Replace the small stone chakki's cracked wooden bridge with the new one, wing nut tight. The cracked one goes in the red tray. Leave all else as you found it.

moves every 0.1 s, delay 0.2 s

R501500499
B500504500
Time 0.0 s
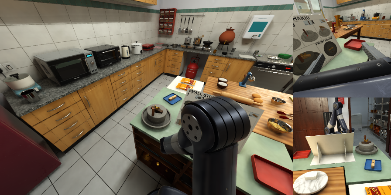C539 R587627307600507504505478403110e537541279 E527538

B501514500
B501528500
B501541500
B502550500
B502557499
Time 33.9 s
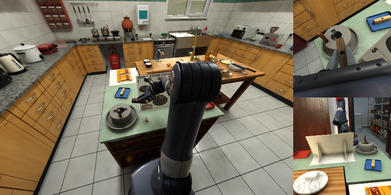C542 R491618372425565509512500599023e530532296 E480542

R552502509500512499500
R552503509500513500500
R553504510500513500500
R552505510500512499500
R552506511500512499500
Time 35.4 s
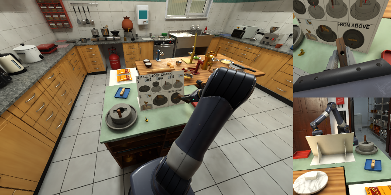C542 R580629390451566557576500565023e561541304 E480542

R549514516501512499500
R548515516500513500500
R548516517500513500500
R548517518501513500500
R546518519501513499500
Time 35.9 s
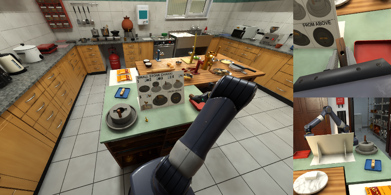C542 R607638398466566567589501545023e574552310 E480542

R544519519500513499500
R535517517500510500500
R525514513501508500500
R514509508501506499500
R505503503
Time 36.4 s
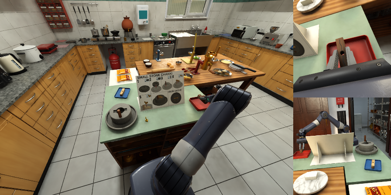C542 R628648407480566573597501526023e584566316 E480542

R500500501
hold
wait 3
R498499499
hold
hold
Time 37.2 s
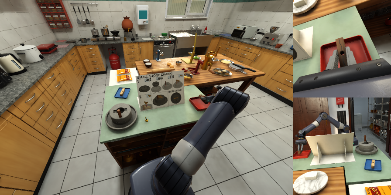C542 R630649409482566573597500524023e584566317 E480542

hold
R499507499
R499515499
R499518499
R500515500
R500512500
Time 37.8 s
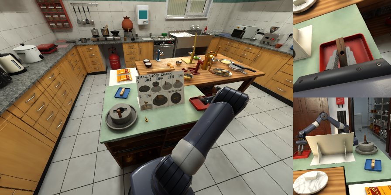C542 R629652408482566573597500524023e585568318 E480542

R499509499
R499504499
hold
hold
hold
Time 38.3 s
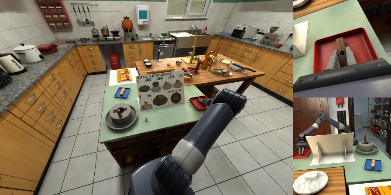C542 R629659408482566573597500524023e586571319 E480542

R499500500
R499501500
hold
hold
R500501499500500500521
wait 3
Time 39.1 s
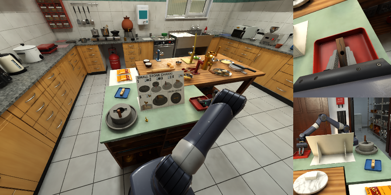C542 R629659408482566573597500524029e587572319 E480542

hold
hold
R499492499
R499480499
R490474497500499501500
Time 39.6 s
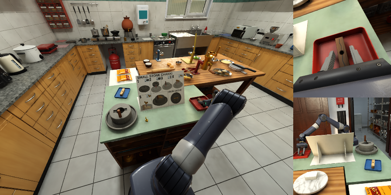C542 R629659408482566573597500524044e587572319 E480542

R474475494500498501500
R459481491499498501500
R451486488499498502500
R448489487499497502500
R447489486499497502500
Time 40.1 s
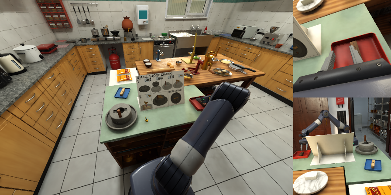C542 R614647405479566572597502526044e577557315 E480542

R448490486
R447490486499499501500
R447490486499499501500
R449490486
R449490486500499501500
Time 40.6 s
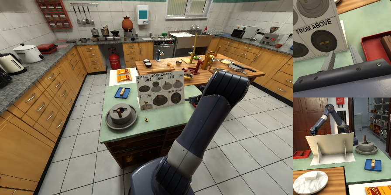C542 R585641398476566571596504529044e561543308 E480542

R448489486
R449489486500499500500
R449489486501498499500
R448490487501498499500
R449490488501498499500
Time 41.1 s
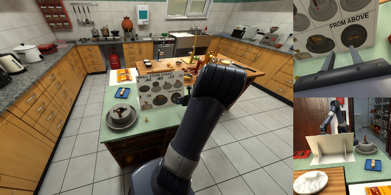C542 R557636390475566571595504530044e545534298 E480542

R448489489502498499500
R448489490502497499500
R448489490502497499500
R448489491502496500500
R448489492502496500500
